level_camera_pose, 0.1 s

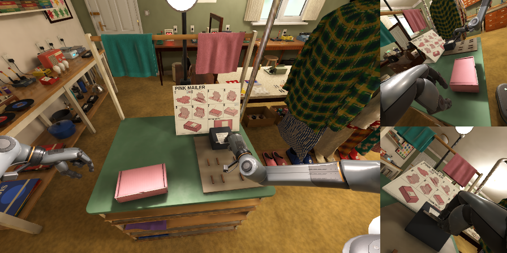R 190 553 477, -8 76 65, -8 -65 75, 0, tips 17 38 123, 24 52 125, 6 53 124, -13 50 121. L -409 501 282, 24 96 -12, -71 9 -70, 14, tips 17 -25 124, 25 -67 125, 6 -44 75, -13 -40 67. Base. Head -6 43. Camera 1454, 0 68 73, 100 0 0
R548638369492576565492435575000t500500500i500500500m500500500r500500500 L398625320524596488429509430014t500500500i500500500m500500500r500500500 B500500500 E500500

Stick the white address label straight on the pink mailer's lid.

R548638370492578562492438578000t502514495i499488495m500496498r500496498 Li500500499 E501500
